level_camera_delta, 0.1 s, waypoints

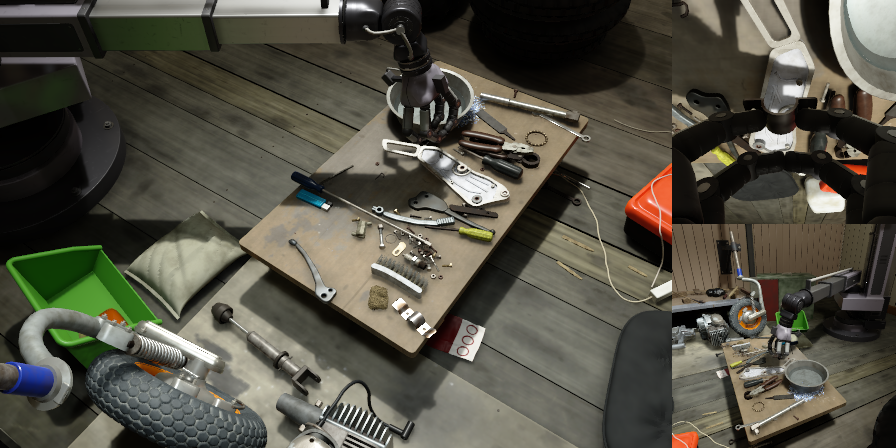R 121 951 975, 27 94 -21, 62 0 79, 19, tips 18 -20 131, 18 16 131, -18 6 129, -18 -6 129. Camera 1033, -6 78 63, 100 8 0

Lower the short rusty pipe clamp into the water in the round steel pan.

R501501527501481500485t500504498i500493497m500497498r500503498
